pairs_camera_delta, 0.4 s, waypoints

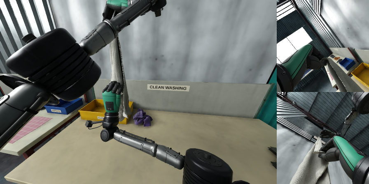R -122 -37 454, 8 -72 69, -4 -70 -72, 0, tips 16 37 126, 22 52 126, 4 49 126, -12 47 122, -28 49 109. L -118 -276 415, -59 53 60, 61 78 -10, 0, tips 14 -39 125, 19 -53 126, 4 -50 127, -12 -47 122, -28 -49 109. Base. Head 9 17. Camera 1401, -1 -93 -36

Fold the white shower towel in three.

R: position x=+19 y=+4 z=-43 rotation rx=-6.5 ry=-6.0 rz=-2.6 thumb thumb_x=+2 thumb_y=+26 thumb_z=-10 index index_x=-2 index_y=-15 index_z=-6 middle middle_x=+1 middle_y=-7 middle_z=-4 ring ring_x=+0 ring_y=+0 ring_z=+0 little little_x=+0 little_y=+1 little_z=+0 | L: position x=-1 y=+9 z=+0 rotation rx=-2.2 ry=+5.1 rz=-1.6 grip=+1 thumb thumb_x=+4 thumb_y=-25 thumb_z=-10 index index_x=+0 index_y=+17 index_z=-7 middle middle_x=+1 middle_y=+8 middle_z=-5 ring ring_x=+0 ring_y=+0 ring_z=+0 little little_x=+0 little_y=+0 little_z=+0 | base forward=+0 left=+0 turn_left=+0.0 | head pan=+0.1 tilt=+0.0
